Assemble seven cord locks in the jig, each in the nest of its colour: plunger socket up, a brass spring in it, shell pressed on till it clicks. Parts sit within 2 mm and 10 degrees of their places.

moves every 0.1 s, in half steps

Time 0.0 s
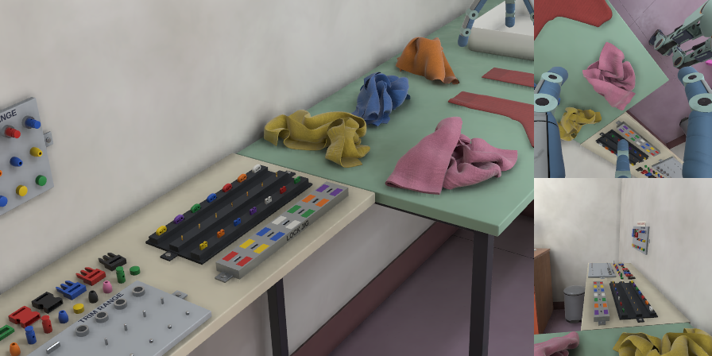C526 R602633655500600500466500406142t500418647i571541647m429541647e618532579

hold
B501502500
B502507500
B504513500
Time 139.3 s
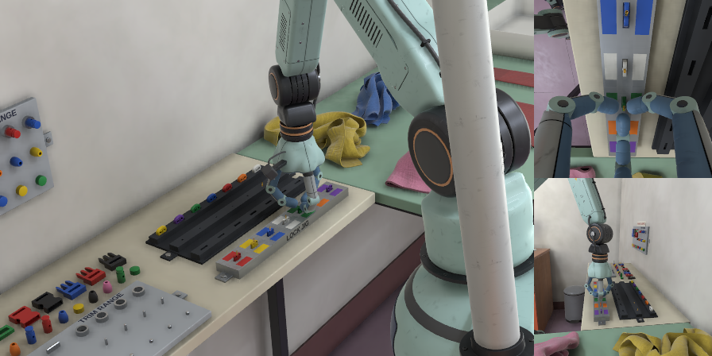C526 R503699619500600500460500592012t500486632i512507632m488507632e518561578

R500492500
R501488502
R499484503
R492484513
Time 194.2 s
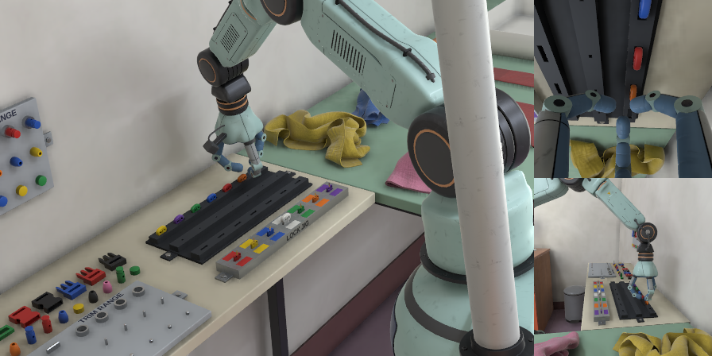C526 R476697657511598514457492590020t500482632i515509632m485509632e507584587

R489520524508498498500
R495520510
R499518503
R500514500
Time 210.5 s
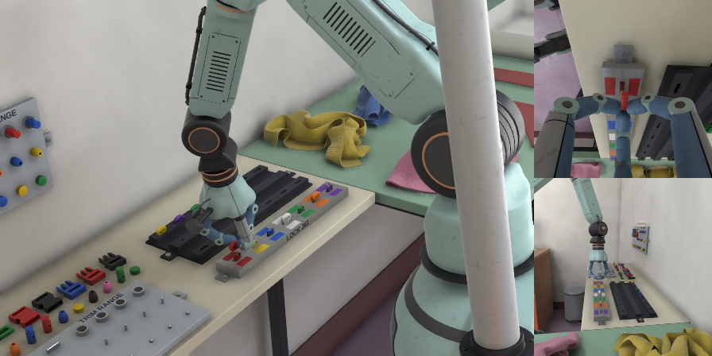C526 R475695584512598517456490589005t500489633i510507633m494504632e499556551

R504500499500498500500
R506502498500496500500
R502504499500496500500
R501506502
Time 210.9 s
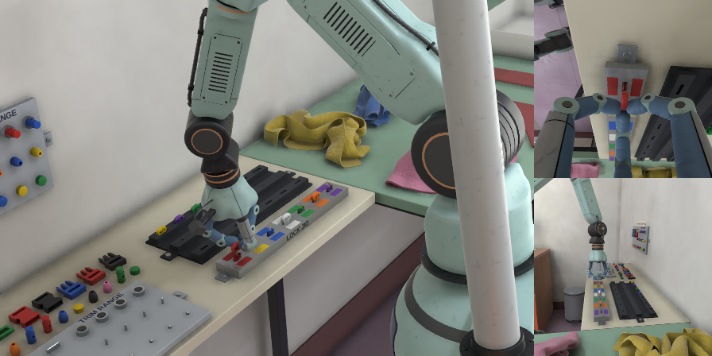C526 R476696583512598517454490588005t500489633i510507633m494504632e499556551

R500508500
R500508500
R500506500
R500504500
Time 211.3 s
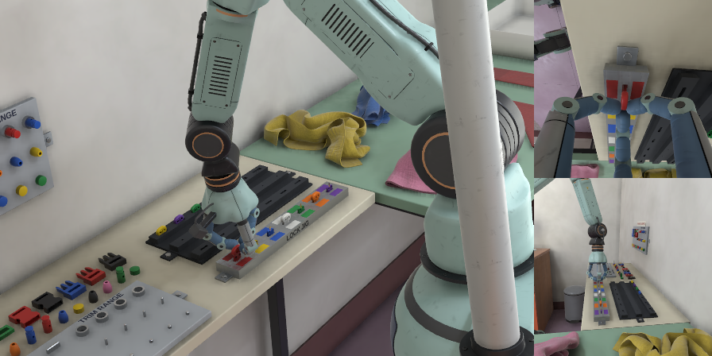C526 R476697583512598518454490588005t500489633i510507633m494504632e498557552

hold
hold
hold
hold
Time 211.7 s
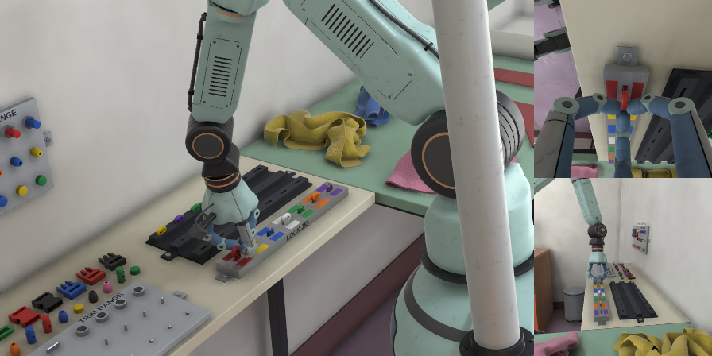C526 R476698583512598518454490588005t500489633i510507633m494504632e498557552

Rt500501499i499498499
Ri499499500
Rt500499500i501501500m499501500
Rt500496500i503502500m497502500
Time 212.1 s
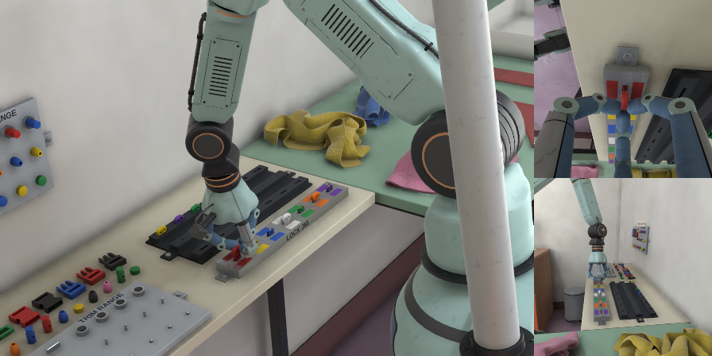C526 R476698583512598518454490588006t500488633i511508633m494504632e498557552

Rt500494500i505503500m495503500
Rt500496500i504502500m495503500
Ri501500500m495503501
hold
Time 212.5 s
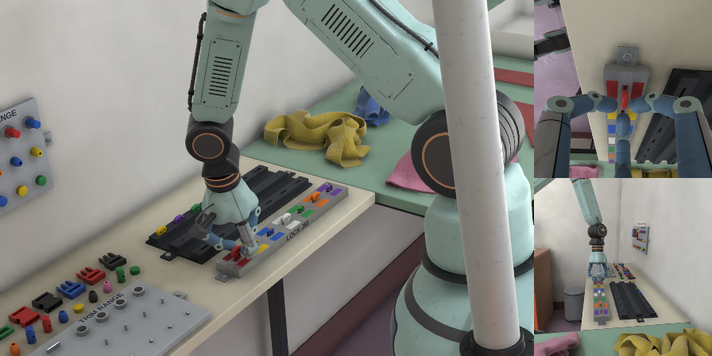C526 R476698583512598518454490588016t500484633i514510633m488507632e498557552

Ri500498500
hold
hold
R500496500m499500500
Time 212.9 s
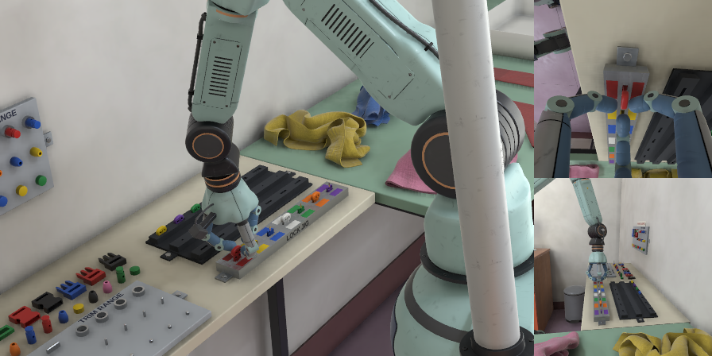C526 R476698583512598518454490588016t500484633i514508633m487508633e498557552

R500490500498500501500
R499486498493502504500
R499486496488504508500
R496490493483506512500
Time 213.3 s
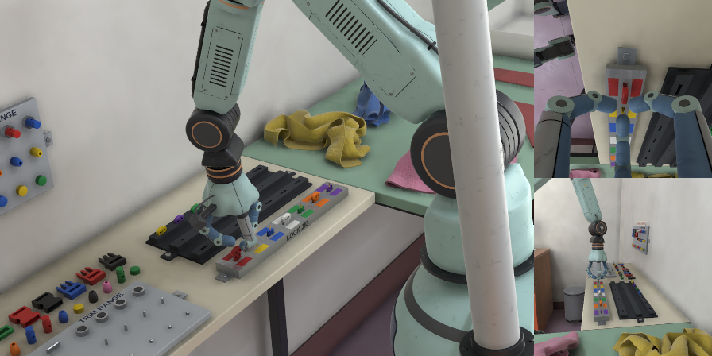C526 R476695583508599511457494590017t500484633i514508633m486508633e501555552

R491494490479506515500
R491496492483504512500
R494498494490504507500
R496500495495502504500
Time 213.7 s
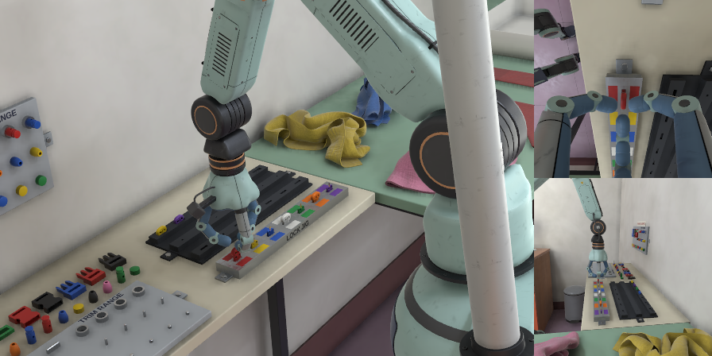C526 R474694581501600500460500592017t500484633i514508633m486508633e503554554

hold
hold
hold
R501502502t500505500i495497500m504498500
hold
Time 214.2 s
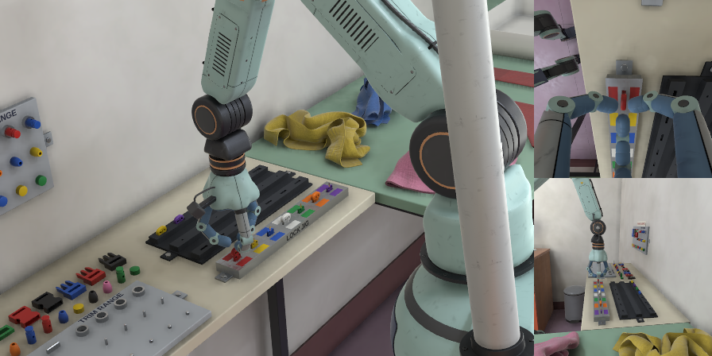C526 R474694581500600500460500592013t500486633i513507633m487507633e503554555

R500502500t500505500i495497500m505498500
R500504500t500505500i495497499m505497500
R500506500t500505500i495497500m505497500
Rt500505500i495497500m504497500
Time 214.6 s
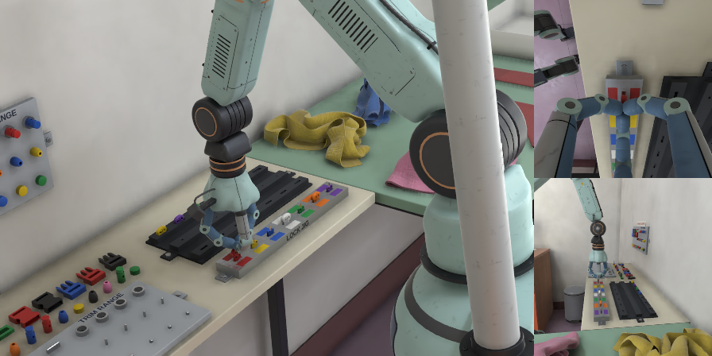C526 R474695581500600500460500592001t500492633i507504633m493504633e503555555

R500504500t500501499i499500499m501499499
R500506500t500503498i496498497m504498497
R500508500t500510492i487493489m513493489
R500510500t500517487i479488480m521488480
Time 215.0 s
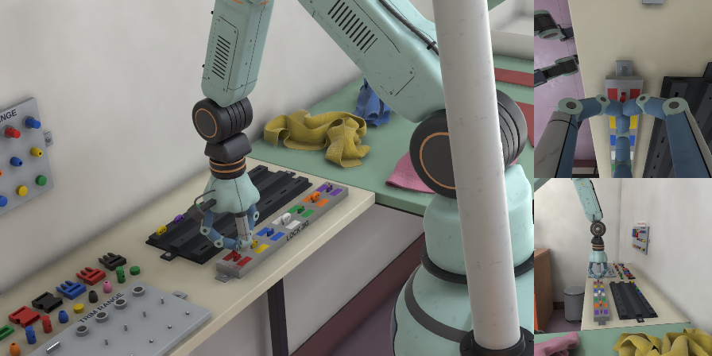C526 R474696581500600500460500592000t500493632i506503632m494503632e502555555

R500512500t500520484i475487475m524486475
R500512500t500518485i477487476
R500514500
R500516500
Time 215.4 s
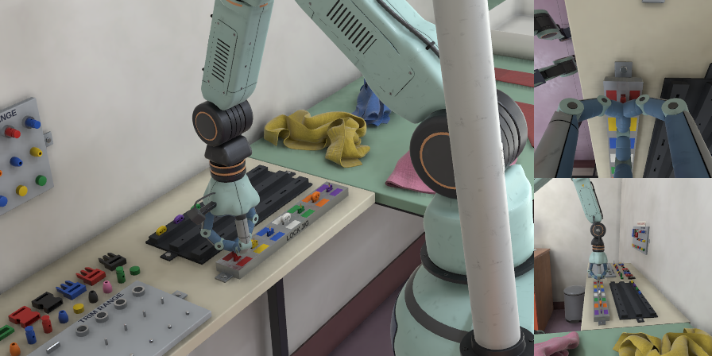C526 R474697581500600500460500592000t500494631i505503631m495504631e502556556

R502518499
R502520499
hold
Rm523487477
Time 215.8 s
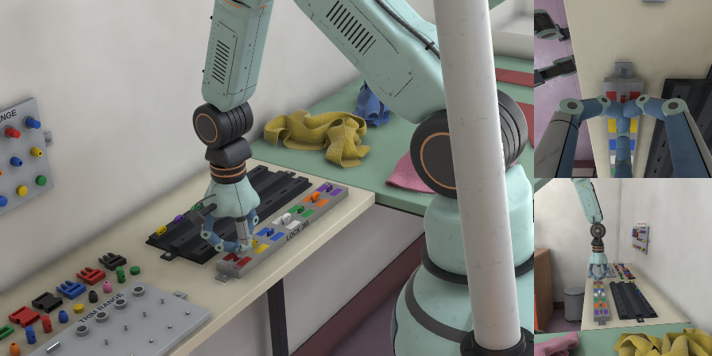C526 R474698581500600500460500592000t500494631i505503631m495504631e501556556

R502510499
R502504499
R502498499
R502494499
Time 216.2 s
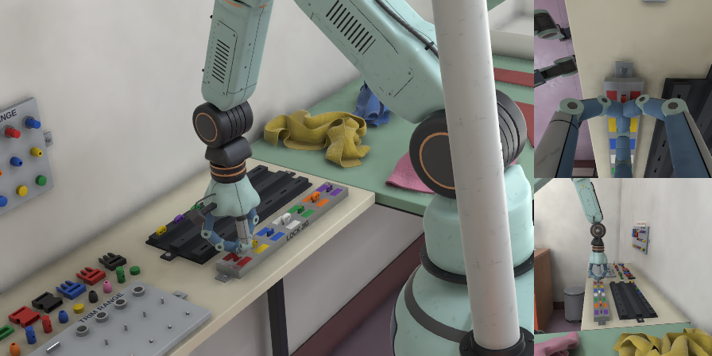C526 R474697581500600500460500592000t500494632i505503632m495503631e502556556

R500494500
hold
hold
hold
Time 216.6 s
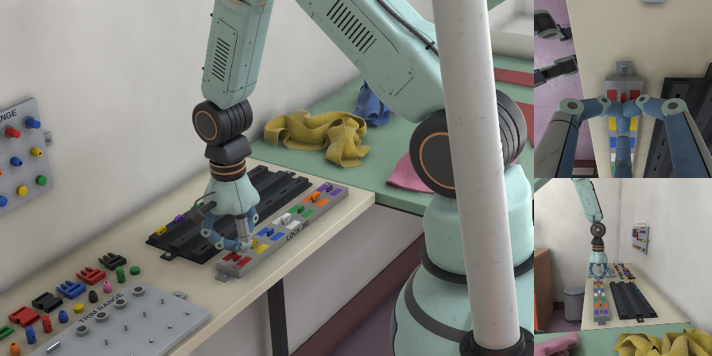C526 R474697581500600500460500592000t500494632i505503632m495503631e502556556

hold
hold
R500498500t500517486i478487477m522487478
R500494500t500511489i483491483m517491483
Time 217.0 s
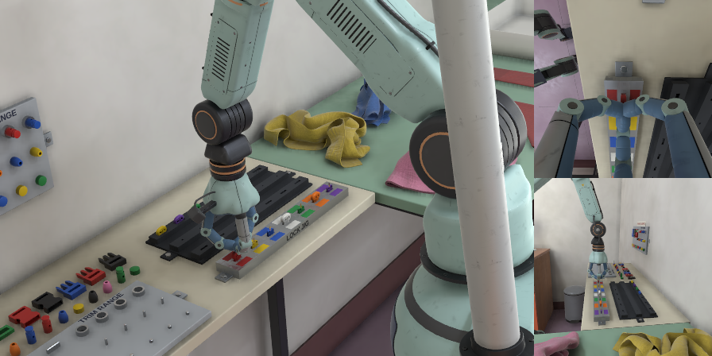C526 R474696581500600500460500592000t500494632i505503632m495503632e502555556

R501492502t500499496i496499494m504498494
R499492509504500499500t500488500i509506500m491506500
R493494525505500496500t500486502i511509502m488508502
R488496543505498496500i510508503
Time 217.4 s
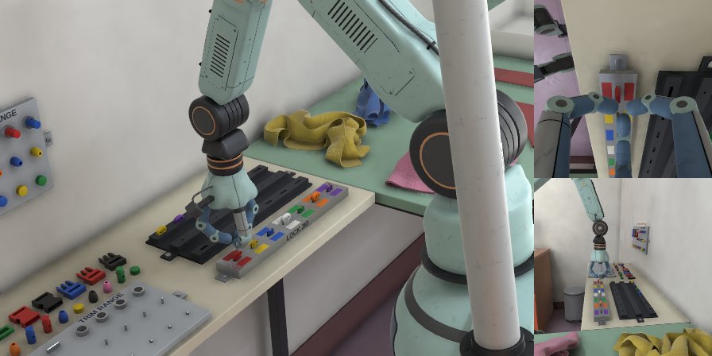C526 R473695585502600502460499592016t500483632i513509632m487508631e502555556

R486498569507498496500t500495501i506504502m494504502
R482500589507498496500t500499500m498501501
R479500599507500496500t500501500i501499500
R478500603507500496500i500499500m500499500
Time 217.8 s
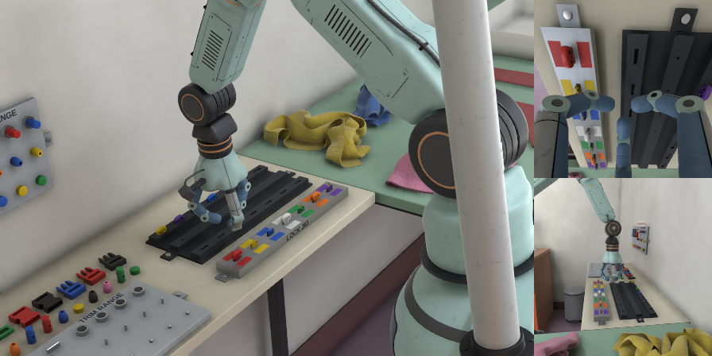C526 R469695604505600507459496591023t500481633i517510633m483510633e501561562

R478500603507498496500
R478500603509498495500m501499500
R477502601509500495500t500501500i499499500m501499500
R479506599507498496500
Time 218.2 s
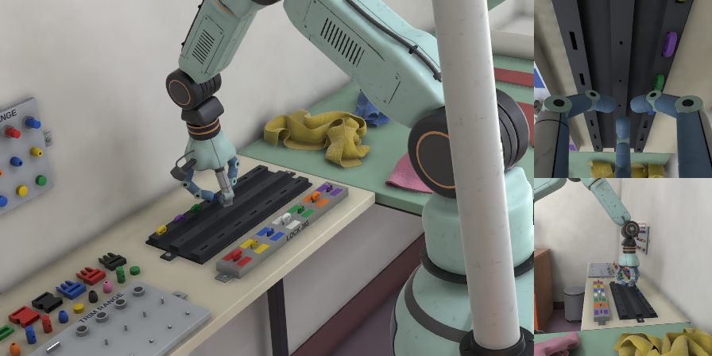C526 R464695627509599512458493590021t500481633i516510633m484509633e500571572

R484512583507498496500
R486516563507498496500
R491520538508500498500
R495522518506500498500
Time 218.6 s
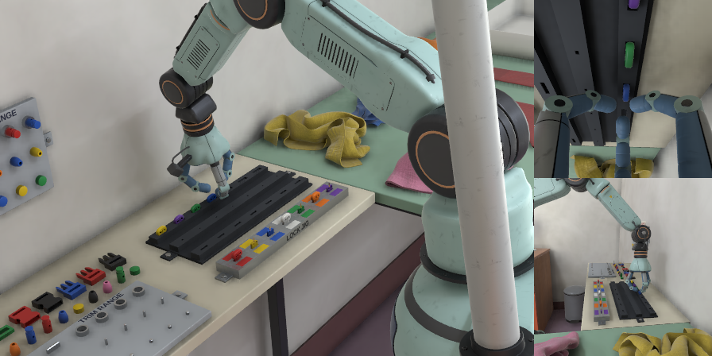C526 R461699639512598516457490590020t500482633i516509633m484509633e498582578

R497518505
R498514501
R500510500
R500506500
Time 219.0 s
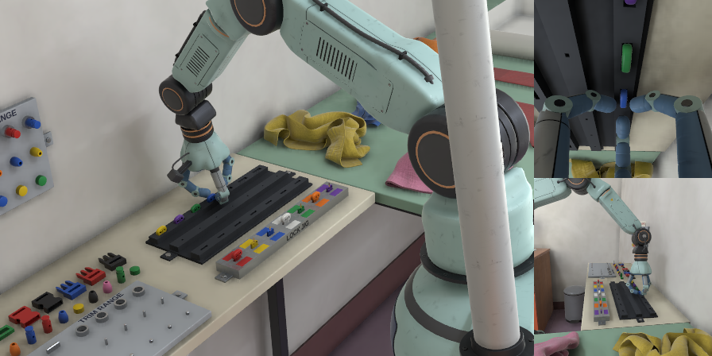C526 R461701640512598517457490589020t500482633i516509633m484509633e497584579

hold
hold
Rt500505500i496497500m504497500
hold
Ri496497500m505497500
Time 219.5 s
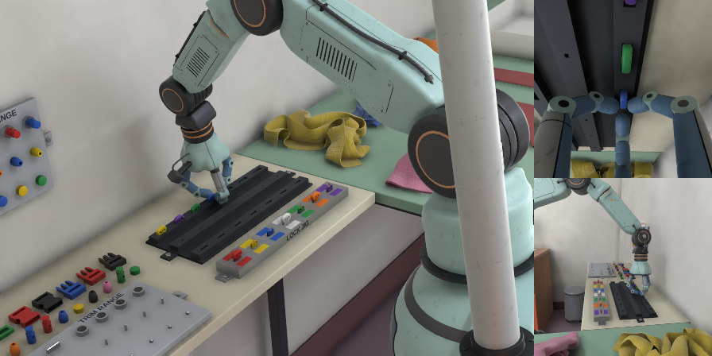C526 R461702640512598517457490589013t500486633i513507633m487507633e497584579

Rt500504500i495498500m505498500
Rt500504500i495498500m505498500
Rt500502500i498499500m505498500
Rt500499499i500500499m505497499
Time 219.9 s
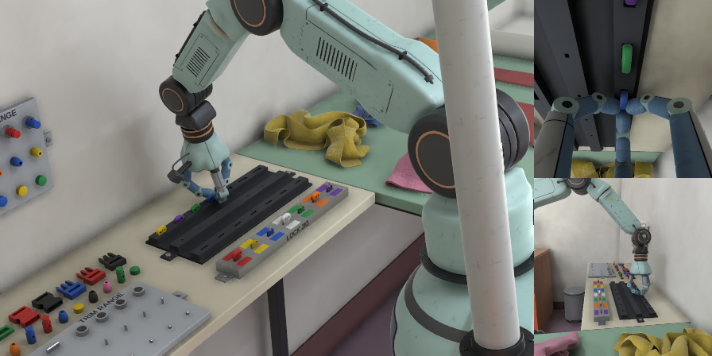C526 R461701640512598517457490589006t500488633i510507634m493505633e497584579

Rm505497500
Rt500502499i497498498m500499499
hold
hold
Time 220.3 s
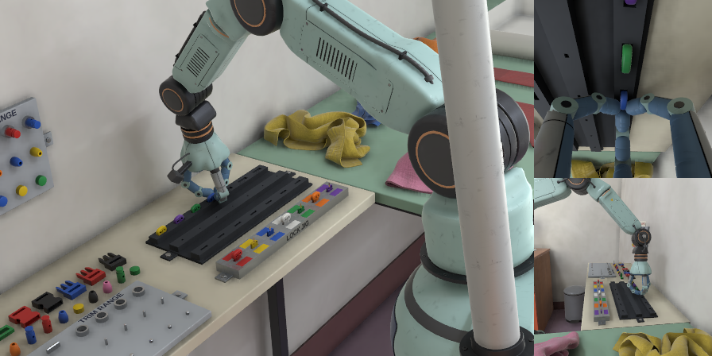C526 R461702640512598517457490589004t500488633i510507633m494503632e497584579

hold
R500492500i498497499
R502482499
R501472497
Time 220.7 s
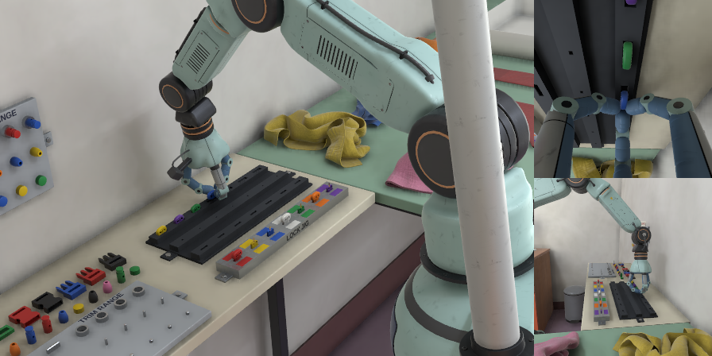C526 R461699640512598517457490589005t500488633i509507634m493503632e497583578

R503468495
R512476486
R521484473
R532492456
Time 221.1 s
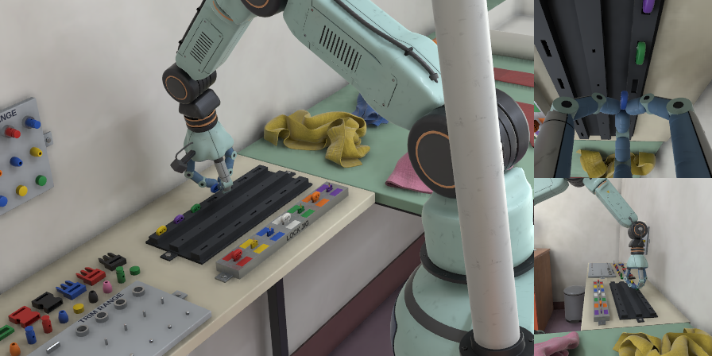C526 R465694635511598517457490589005t500488633i509507634m493503632e499576576

R543498445
R551500436
R553500429
R555500426
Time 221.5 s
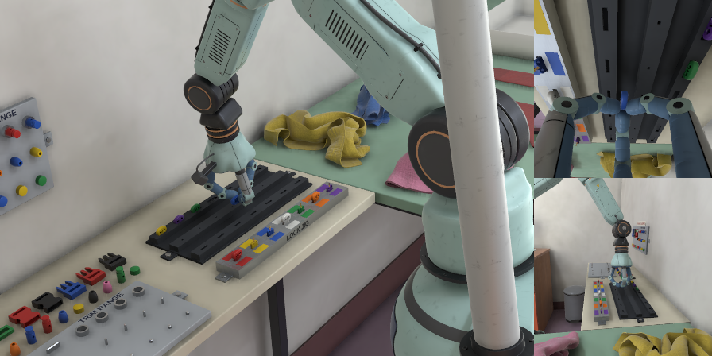C526 R476694621511598517456489589005t500488633i509507634m493503632e503566570

R556500426
R554502431
R546502439
R536504453
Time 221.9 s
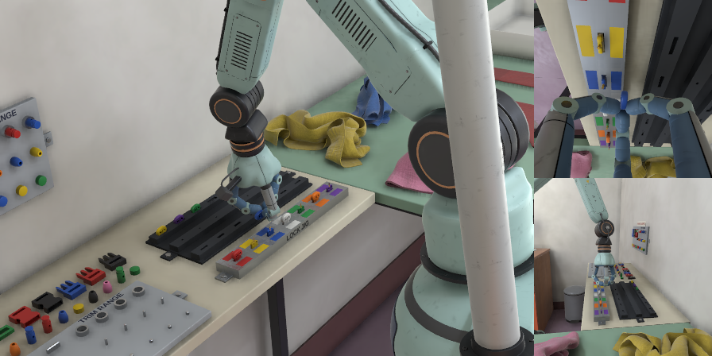C526 R487694606511598517456489589005t500488633i509507634m493503632e506557564

R525506467
R515506481
R506504492
hold
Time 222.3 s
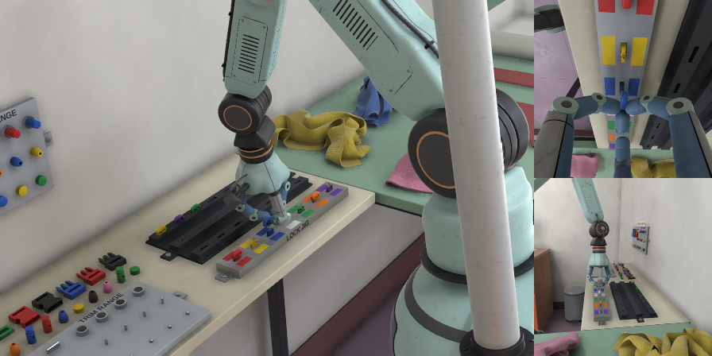C526 R490695603512598517457490589005t500488633i509507634m493503632e507556562

hold
hold
R503500501500494500500
R504502501500490500500
R504504501
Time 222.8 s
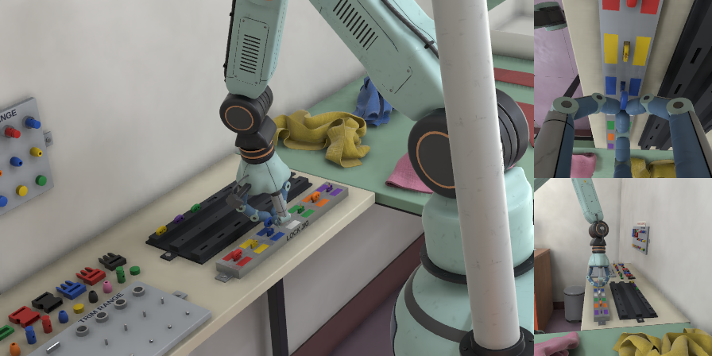C526 R490696603511598517453490588005t500488633i509507634m493503632e507556562

R502506499
R500508500
R500508500
R500506500
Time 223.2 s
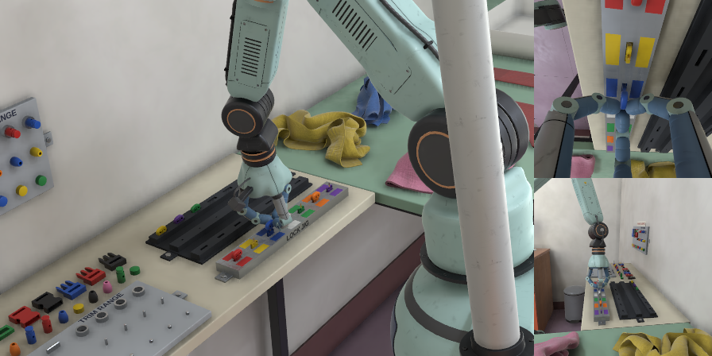C526 R490697603511598517453490588005t500488633i509507634m493503632e506557563

R500504500
hold
R500502500
hold
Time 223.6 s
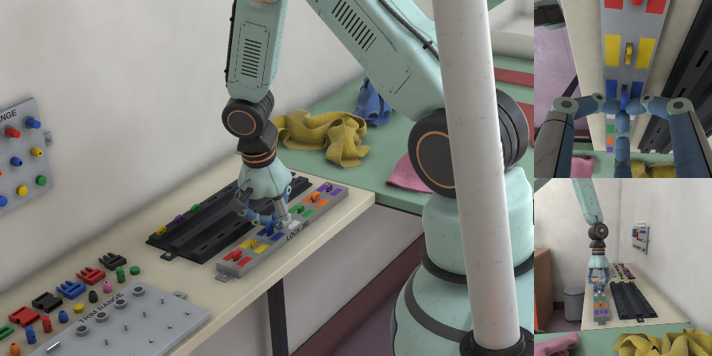C526 R490698603511598517453490588005t500488633i509507634m493503632e506557563

hold
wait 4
Rt500501499i499498499
Rt500501500i500499500
Rt500498500i502501500m498501500
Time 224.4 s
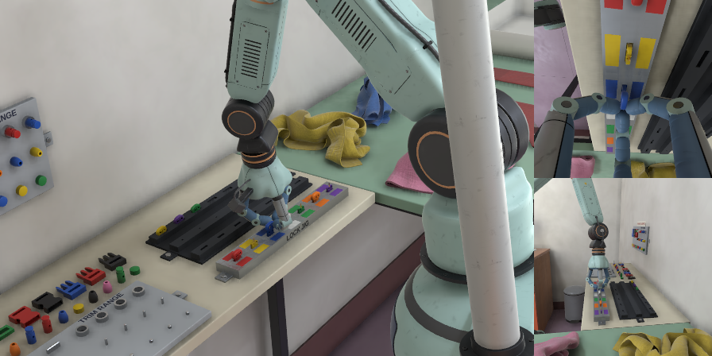C526 R490698603511598517453490588005t500488633i509507634m493503632e506557563

Rt500496500i504502500m496502500
Rt500494500i505503500m495503500
Rt500496500m495503500
Rt500499500i502500500m496503501
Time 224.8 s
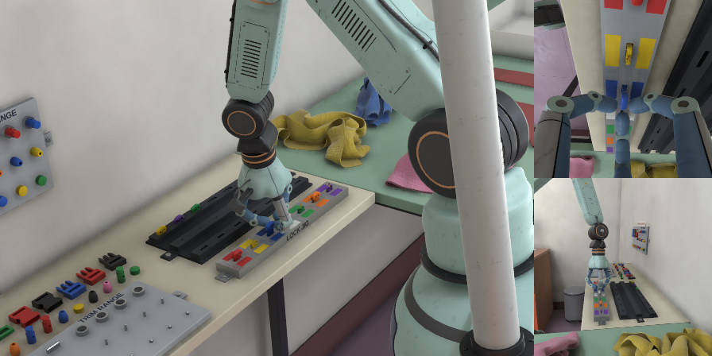C526 R490698603511598517453490588015t500483633i514509634m489506632e506557563

Ri500499499
hold
Rt500501499
R500498500
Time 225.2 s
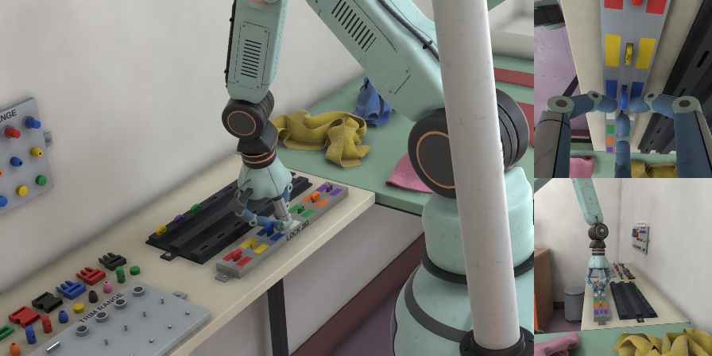C526 R490698603511598517453490588016t500484633i514508633m487508633e506557563

R500492500
R500488500498500501500
R499486498493504504500
R496486493487506511500
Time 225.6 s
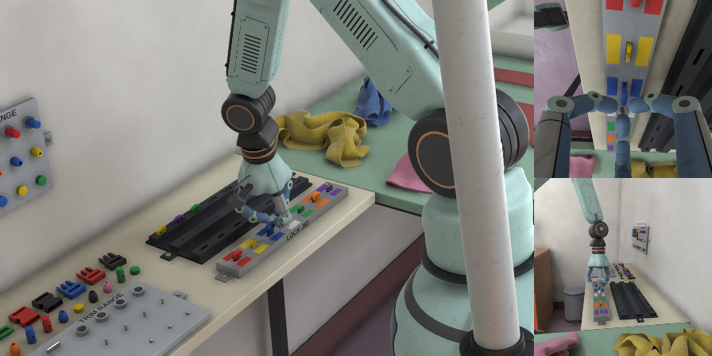C526 R490696603510598515454491588016t500484632i514508633m487508633e507556563

R493490490481508514500
R493496490479508513500
R493498492484506509500
R494500495492504507500
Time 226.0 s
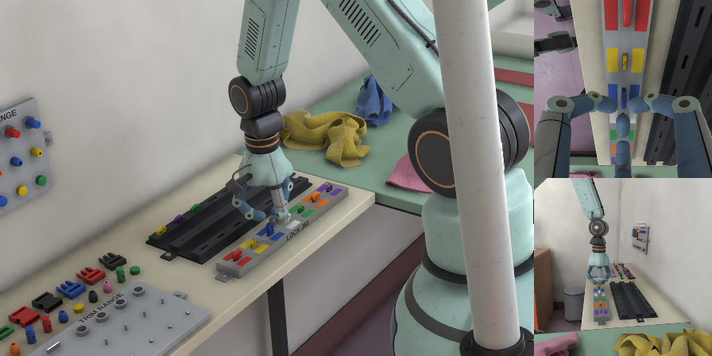C526 R489694600502600502459499591016t500484632i514508633m487508633e511555565

R497500497
hold
hold
R500502500t500504500i496497500m504498500
Rt500505500
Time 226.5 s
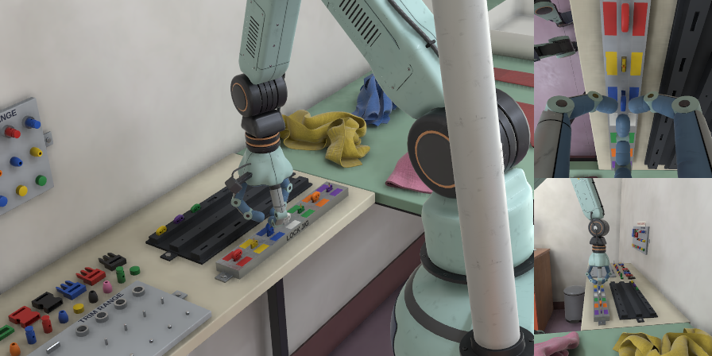C526 R488694600500600500460500592015t500485632i513508633m487507633e511555565

R500504500i496497500m504497500
R500504500t500504500i495497500m505497500
R500504500t500504500i495497500
R500504500t500504500i495497500m505498500
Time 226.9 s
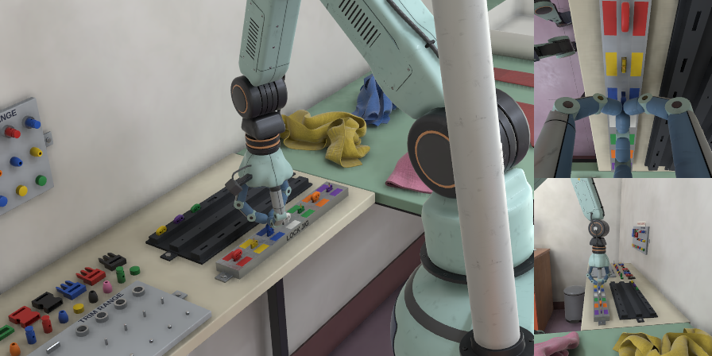C526 R488695600500600500460500592002t500491632i508504633m492504633e510555566

R500504500t500505500i496498499m504498499
R500504500t500502499i497498498m503498498
R500508500t500503498i495498497m504498497
R500510500i495497497m505497497
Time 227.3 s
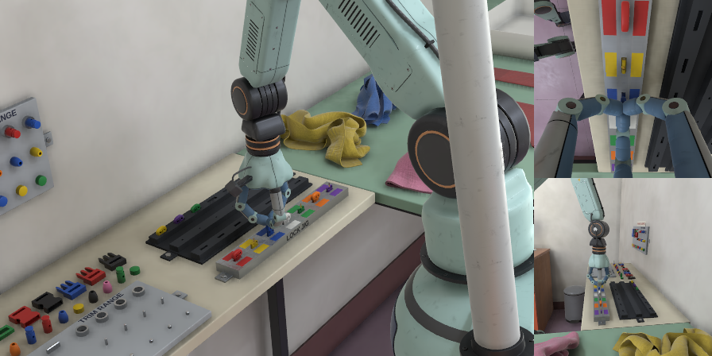C526 R488696600500600500460500592000t500492633i507503633m493504633e510556566

R500510500
R502514499m504497498
R502518499t500509494i487493490m512492490
R502522499t500516488i479488480m520488481
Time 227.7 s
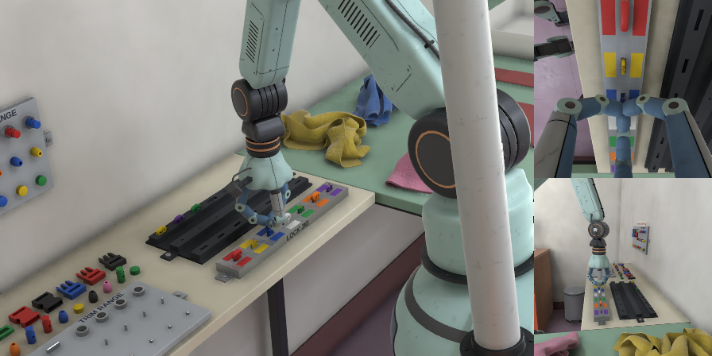C526 R488696600500600501460499592000t500492632i506503632m494504632e510556566

R501524497t500519485i475486475m524485475
R501524497i476487477m523486477
R501524497
R501524497497500499500t500517487
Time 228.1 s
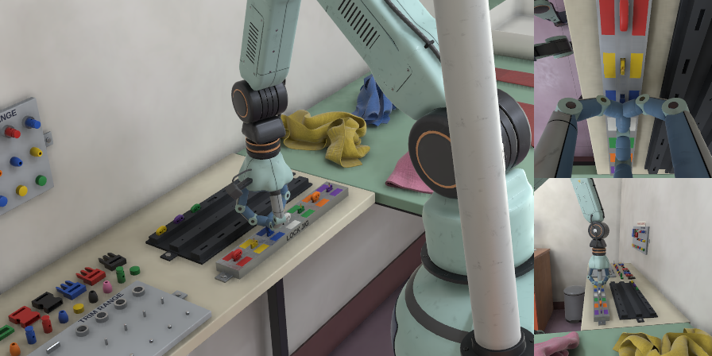C526 R488697600500600501460499592000t500494630i506503631m495503631e510557567

R501518497
R501512497
R501506497
R501500497
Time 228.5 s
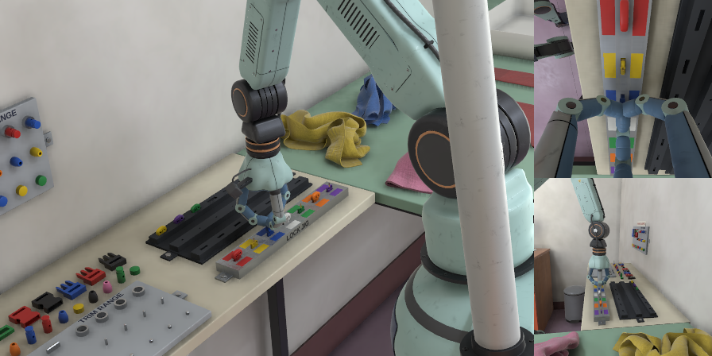C526 R488697600500600500460500592000t500494631i506503631m495503631e510557567

Ri476487476
hold
R502502499i476487475
hold
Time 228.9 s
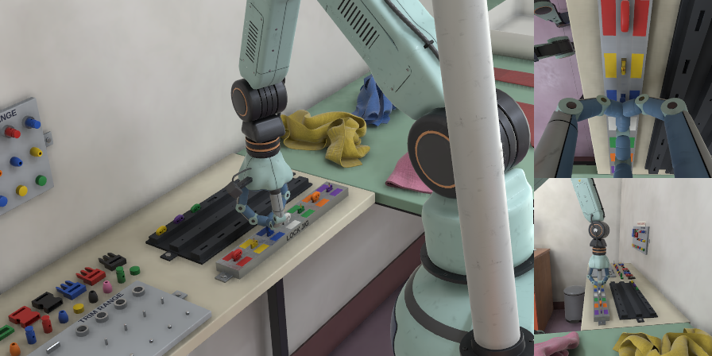C526 R488696600500600500460500592000t500494631i506502632m495503632e510556566

hold
R500492500m523487476
R500484500t500512490i483491483m516490483
R500486500t500499497i497500495m502499495
